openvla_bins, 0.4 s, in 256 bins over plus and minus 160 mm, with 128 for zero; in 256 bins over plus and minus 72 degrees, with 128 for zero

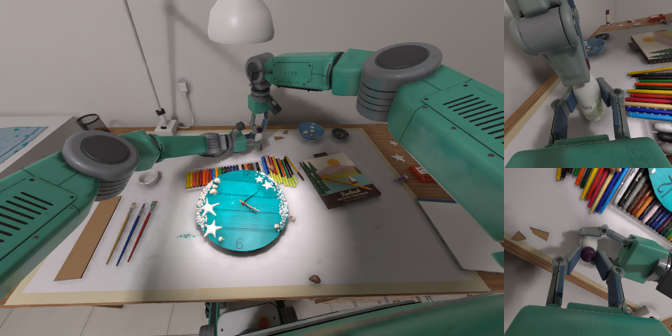R 28 -155 667, 0 67 74, -89 34 -30, 24. L 39 -122 709, 88 -16 45, 43 67 -60, 27. Base. Head -10 48. Camera 496, 0 -67 -74

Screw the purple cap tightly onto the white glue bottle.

128 130 130 128 128 128 1 128 128 128 128 128 128 0 128 128 128 128 128
